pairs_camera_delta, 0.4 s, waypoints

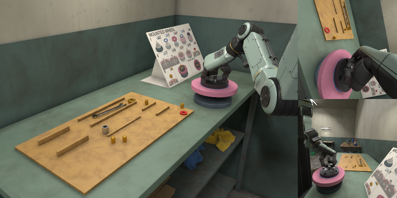R 287 -78 1130, 19 62 76, -97 -1 25, 0, tips 21 42 129, 24 68 131, 8 53 79, -14 51 70. Base. Camera 493, 0 -91 -41

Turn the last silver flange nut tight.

position x=-1 y=+0 z=+2 rotation rx=+0.5 ry=+8.8 rz=+4.4 grip=+1 thumb thumb_x=+6 thumb_y=+27 thumb_z=-17 index index_x=+6 index_y=-24 index_z=-18 middle middle_x=+0 middle_y=+0 middle_z=+0 ring ring_x=+0 ring_y=+0 ring_z=+0 | base forward=+0 left=+0 turn_left=+0.0
